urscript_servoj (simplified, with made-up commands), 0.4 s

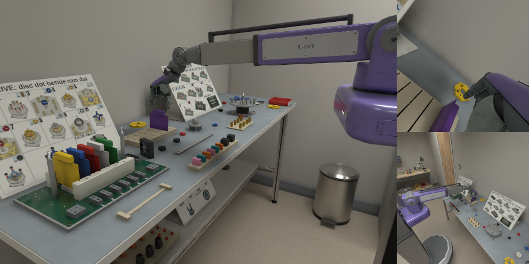R joints 14 84 185 2 -47 -4, 803 -173 132, 0 0 -100, 98 -20 0, 45, tips 15 3 122, 15 91 122, 6 36 86, -9 32 78, -18 32 70. Torso joints 704. Base. Camera 284 866 394, 30 -90 -32, -95 -32 2
servoj([0.2520, 1.4640, 0.185, 0.0377, -0.8215, -0.0621])
rq_move(131)
set_thumb([0.015, 0.003, 0.122])
set_index([0.015, 0.091, 0.122])
set_middle([0.006, 0.036, 0.086])
set_ring([-0.009, 0.032, 0.078])
set_little([-0.018, 0.032, 0.070])
set_torso([0.704])
set_base([0.000, 0.000, 0.0000])

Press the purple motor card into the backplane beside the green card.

servoj([0.2580, 1.4474, 0.186, 0.0698, -0.7983, -0.0759])
rq_move(144)
set_thumb([0.015, 0.007, 0.122])
set_index([0.015, 0.087, 0.123])
set_ring([-0.009, 0.031, 0.077])
set_base([0.000, 0.000, 0.0001])
